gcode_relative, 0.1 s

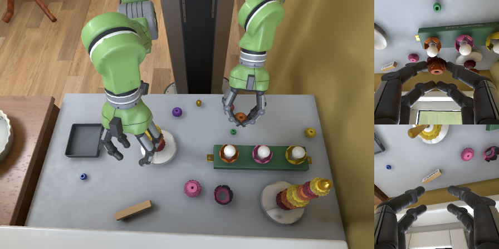R 506 -252 254, 33 -15 -93, 41 91 0, 38, tips 18 -27 146, 18 27 147, -18 27 147, -18 -27 147. L 440 22 185, 54 -18 -82, 31 95 0, 27, tips 18 21 146, 18 -22 146, -18 -9 143, -18 7 142. Base. Camera 697 -135 753, -43 2 -90, 16 99 -5

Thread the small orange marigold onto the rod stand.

T1 G91 G1 X-17.0 Y-13.7 Z-10.7 A0.8 B1.7 C-2.2 S38.0
T2 G91 G1 X-2.4 Y-18.0 Z15.7 A0.1 B0.3 C-0.7 S12.5
